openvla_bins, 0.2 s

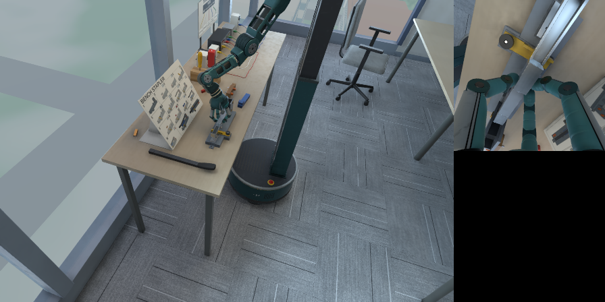R -43 -169 1464, -3 68 73, -95 -25 19, 16, tips 0 -27 153, 9 5 149, -9 5 148. Base. Camera 1024, 7 -69 -72

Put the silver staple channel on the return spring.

128 128 128 128 128 128 2 128 128 128 128 128 128 128 128 128 128 128 128
